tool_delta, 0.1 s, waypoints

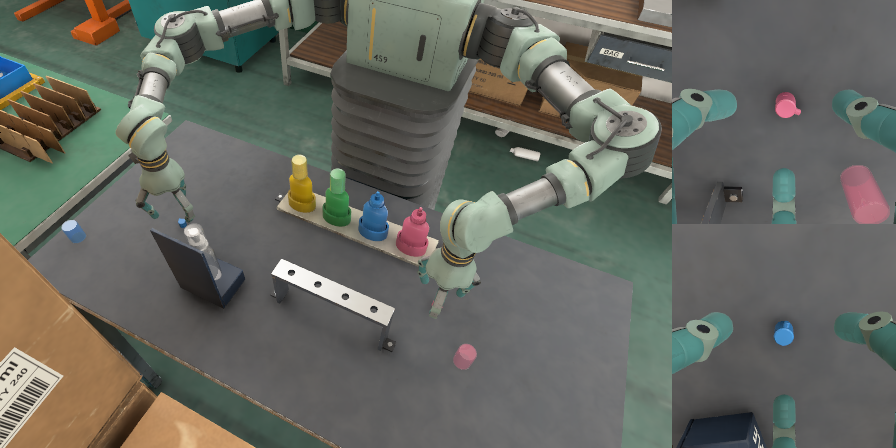R -378 799 674, 0 100 0, 92 0 39, 77, tips 0 -47 146, 40 23 147, -40 23 146. L 233 805 448, 0 100 0, 99 0 11, 73, tips 0 45 147, 38 -22 147, -38 -22 147. Base. Camera 861, 1 79 62, 100 -1 0

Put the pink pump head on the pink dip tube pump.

R501499500t500500500i500500500m500501500 L499502536500500500460t500478500i482510500m517510500 B500500500
